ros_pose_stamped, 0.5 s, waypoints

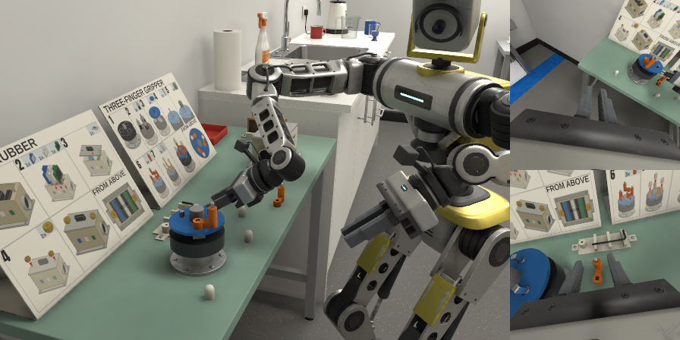R 539 -145 77, 63 -53 -57, -65 -76 0, 44. L 471 285 205, 75 -32 -58, -39 -92 0, 13. Base. Camera 908 828 603, -40 -83 -39, -90 43 1
right_pose: {position: {x: 0.5392, y: -0.1453, z: 0.0774}, orientation: {x: 0.830, y: -0.305, z: 0.438, w: 0.161}}
right_gripper: {position: 0.0444}
left_pose: {position: {x: 0.4713, y: 0.2848, z: 0.2046}, orientation: {x: 0.870, y: -0.176, z: 0.451, w: 0.093}}
left_gripper: {position: 0.0130}
base: {forward: 0.0000, left: 0.0000, turn_left: 0.000}

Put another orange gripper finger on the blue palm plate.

right_pose: {position: {x: 0.5577, y: -0.1610, z: 0.0340}, orientation: {x: 0.831, y: -0.305, z: 0.438, w: 0.160}}
left_pose: {position: {x: 0.4714, y: 0.2850, z: 0.2046}, orientation: {x: 0.870, y: -0.176, z: 0.451, w: 0.093}}
